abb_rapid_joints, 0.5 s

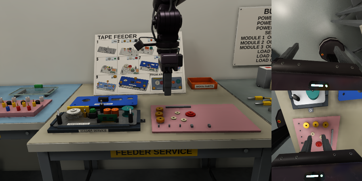R joints 52 65 -89 115 -64 -28 94, 323 -253 102, 0 0 -100, 64 -77 0, 30. L joints 73 58 -94 84 -71 -7 115, 486 355 158, 0 0 -100, 0 -100 0, 110. Torso joints 945. Base. Camera -14 278 307, 63 -71 -31, -76 -65 -4
T_ROB_R: MoveAbsJ [52.0,64.5,-89.2,115.3,-64.3,-28.4,94.3], vmax, fine, tool0;
T_ROB_R: g_MoveTo 29.6;
T_ROB_L: MoveAbsJ [73.5,58.4,-93.6,84.4,-71.5,-6.8,115.2], vmax, fine, tool0;
T_ROB_L: g_MoveTo 110.0;
Set_torso [945.2];
Set_base [0.0,0.0,0.0];

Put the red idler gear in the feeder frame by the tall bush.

T_ROB_R: MoveAbsJ [42.1,74.0,-94.1,114.2,-45.2,-29.9,78.4], vmax, fine, tool0;
T_ROB_L: MoveAbsJ [73.5,58.0,-93.6,83.9,-71.5,-6.7,115.0], vmax, fine, tool0;
